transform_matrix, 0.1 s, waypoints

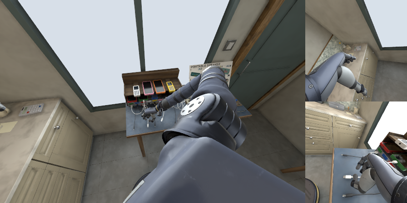R 376 -362 41, -5 34 -94, 96 28 5, 7, tips 17 31 107, 18 63 108, 6 43 74, -10 40 66, -22 39 60. L 608 60 520, 0 0 -100, -100 0 0, 96, tips 15 12 123, 21 -106 124, 4 -106 125, -13 -107 122, -28 -104 102. Base. Head -53 50. Camera 98 -62 756, 39 -51 -76, -79 -61 0
right matrix: -0.278 0.959 -0.051 0.376 0.899 0.278 0.340 -0.362 0.340 0.049 -0.939 0.041; gripper: 0.007; thumb: 0.017 0.031 0.107; index: 0.018 0.063 0.108; middle: 0.006 0.043 0.074; ring: -0.010 0.040 0.066; little: -0.022 0.039 0.060
left matrix: 0.000 -1.000 0.000 0.608 -1.000 0.000 0.001 0.060 -0.001 0.000 -1.000 0.520; gripper: 0.096; thumb: 0.015 0.012 0.123; index: 0.021 -0.106 0.124; middle: 0.004 -0.106 0.125; ring: -0.013 -0.107 0.122; little: -0.028 -0.104 0.102
base: 0.000 0.000 0.000
head: -0.917 0.868

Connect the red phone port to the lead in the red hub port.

right matrix: -0.547 0.820 -0.165 0.366 0.764 0.570 0.303 -0.356 0.342 0.040 -0.939 0.030; gripper: 0.008; thumb: 0.017 0.031 0.106; index: 0.017 0.063 0.108; middle: 0.006 0.043 0.073; ring: -0.010 0.040 0.065; little: -0.021 0.039 0.059
left matrix: 0.000 -1.000 -0.001 0.608 -1.000 0.000 0.000 0.060 0.000 0.001 -1.000 0.520
head: -0.911 0.867
